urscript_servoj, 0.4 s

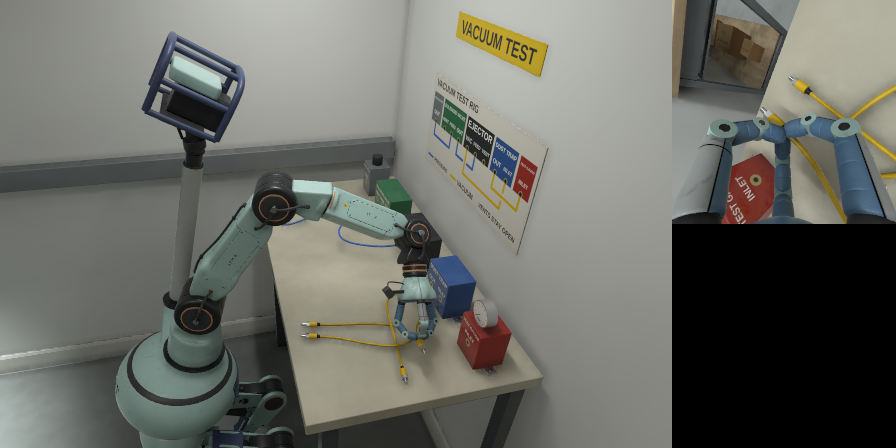R joints 12 15 86 -43 71 -76, 482 -265 70, -11 -67 -74, 12 73 -68, 2, tips 0 -6 129, 10 3 133, -9 4 133. Torso joints 58. Base. Camera 79 -973 911, 22 81 -55, 97 -24 2
servoj([0.2061, 0.2541, 1.5019, -0.7453, 1.2305, -1.3218])
rq_move(252)
set_thumb([0.000, -0.006, 0.129])
set_index([0.010, 0.003, 0.133])
set_middle([-0.009, 0.004, 0.133])
set_torso([0.058])
set_base([0.000, 0.000, 0.0000])

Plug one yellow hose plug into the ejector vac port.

servoj([-0.0294, 0.0853, 1.7450, -0.8703, 1.0990, -1.3326])
rq_move(255)
set_thumb([0.000, -0.002, 0.127])
set_index([-0.004, -0.002, 0.122])
set_middle([0.004, -0.002, 0.122])
set_base([0.000, 0.000, -0.0001])
